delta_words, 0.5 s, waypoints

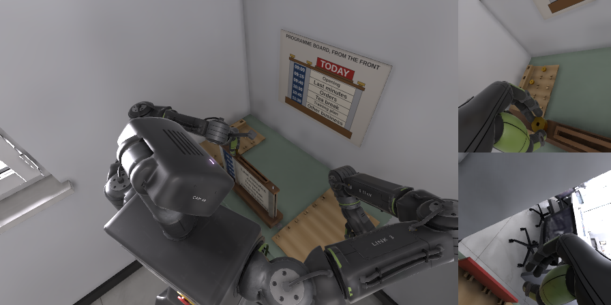R 295 802 303, -25 92 -30, 63 -8 -77, 13, tips 15 33 124, 24 61 125, 6 60 125, -10 40 66, -21 39 60. L -62 686 640, 1 100 1, -16 1 -99, 18, tips 15 -32 123, 23 -65 125, 6 -65 124, -10 -40 62, -21 -40 55. Base. Camera 939, -9 73 67, 99 12 0

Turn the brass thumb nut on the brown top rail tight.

R left 2 up 2 away 2 tipaway 0t500500500i500501500m500500500r500500499l500500500 L left 4 down 4 away 2 cw 57 tipleft 1 close 15t501490497i499506499m500505499r500499496l500499496 B499500500
